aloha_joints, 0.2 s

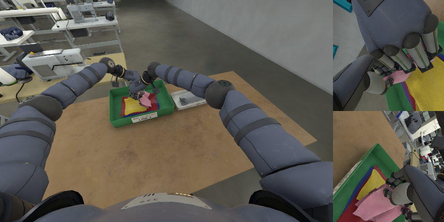R joints 81 -5 -90 47 111 -52 -70, 605 168 138, 25 10 -96, -28 96 2, 0, tips 16 44 122, 21 59 125, 4 57 125, -12 54 122, -27 55 109. L joints 74 34 -76 59 101 -54 -64, 704 196 137, 26 5 -96, -28 96 -2, 0, tips 16 -44 122, 21 -58 125, 5 -60 125, -13 -55 122, -27 -57 109. Torso joints 715. Base. Head 0 52. Camera 125 0 619, 61 0 -79, 0 -100 0
[1.297, 0.595, -1.318, 1.025, 1.763, -0.946, -1.123, 0.00, 0.016, -0.044, 0.122, 0.021, -0.058, 0.125, 0.005, -0.060, 0.125, -0.013, -0.055, 0.122, -0.027, -0.057, 0.109, 1.407, -0.082, -1.571, 0.818, 1.937, -0.913, -1.229, 0.00, 0.016, 0.044, 0.122, 0.021, 0.059, 0.125, 0.004, 0.057, 0.125, -0.012, 0.054, 0.122, -0.027, 0.055, 0.109, 0.715, 0.000, 0.000, 0.000, -0.002, 0.909]

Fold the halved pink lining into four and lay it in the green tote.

[1.294, 0.602, -1.319, 1.034, 1.760, -0.941, -1.123, 0.00, 0.017, -0.054, 0.117, 0.021, -0.049, 0.122, 0.004, -0.056, 0.123, -0.013, -0.055, 0.122, -0.027, -0.057, 0.109, 1.405, -0.085, -1.574, 0.819, 1.931, -0.907, -1.228, 0.00, 0.017, 0.056, 0.117, 0.021, 0.048, 0.121, 0.004, 0.054, 0.123, -0.012, 0.053, 0.121, -0.027, 0.055, 0.109, 0.715, 0.000, 0.000, 0.000, -0.003, 0.909]
